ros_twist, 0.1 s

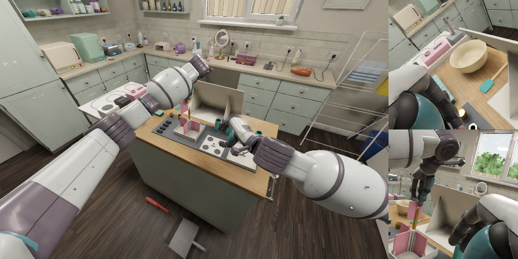R 570 -124 203, 43 37 -83, 90 -7 43, 50, tips 22 23 153, 30 93 155, 6 94 154. L 883 57 194, 0 0 -100, -68 -73 0, 0, tips 22 -47 153, 30 -67 155, 6 -68 154. Base. Head 0 43. Camera 133 0 648, 73 0 -68, 0 -100 0

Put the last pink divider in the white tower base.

right_twist: {linear: {x: 0.000, y: 0.000, z: 0.000}, angular: {x: 0.00, y: 0.00, z: 0.00}}
right_gripper: {position: 0.051}
right_thumb: {thumb_x: 0.000, thumb_y: 0.000, thumb_z: 0.000}
right_index: {index_x: 0.000, index_y: 0.000, index_z: 0.000}
right_middle: {middle_x: 0.000, middle_y: 0.000, middle_z: 0.000}
left_twist: {linear: {x: -0.059, y: -0.116, z: 0.037}, angular: {x: 0.02, y: -0.03, z: 0.65}}
left_gripper: {position: 0.000}
left_thumb: {thumb_x: 0.000, thumb_y: 0.000, thumb_z: 0.000}
left_index: {index_x: 0.000, index_y: 0.000, index_z: 0.000}
left_middle: {middle_x: 0.000, middle_y: 0.000, middle_z: 0.000}
cmd_vel: {linear: {x: 0.000, y: 0.000}, angular: {z: 0.00}}
head: {pan: 0.00, tilt: 0.00}
